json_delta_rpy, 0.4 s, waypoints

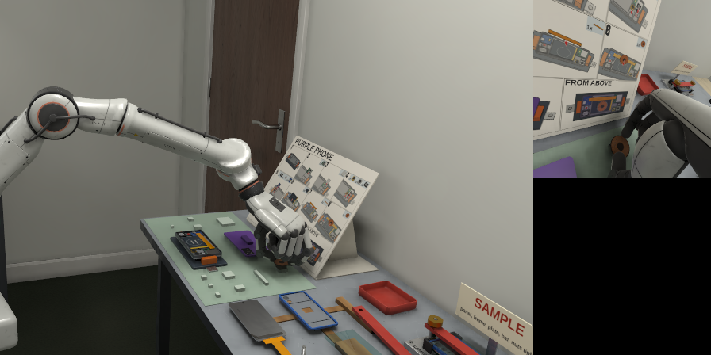R 755 -317 799, 4 1 -100, 49 -87 1, 15, tips 24 41 155, 25 91 156, 9 63 92, -14 59 82, -31 58 74. Base. Camera -102 -1286 1395, 61 75 -28, 79 -61 8

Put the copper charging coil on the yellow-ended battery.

{"arm": {"position": {"x": 0.0, "y": 0.0, "z": 4.0}, "grip": 0.00, "thumb": {"thumb_x": -0.5, "thumb_y": 1.4, "thumb_z": -1.1}, "index": {"index_x": 0.5, "index_y": -2.9, "index_z": -1.1}, "middle": {"middle_x": 0.0, "middle_y": -0.5, "middle_z": 0.5}, "ring": {"ring_x": -0.1, "ring_y": 0.7, "ring_z": -0.3}, "little": {"little_x": 0.9, "little_y": -0.6, "little_z": 1.4}}, "base": {"forward": -0.4, "left": 0.5, "turn_left": 0.0}}
